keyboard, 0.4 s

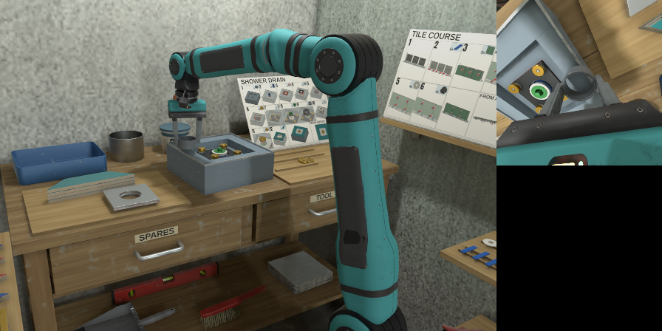R -176 386 1300, -1 100 0, -97 -1 -25, 58. Camera 517, 1 34 94, 100 -3 0

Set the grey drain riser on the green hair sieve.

> d65 f3 w33 x9
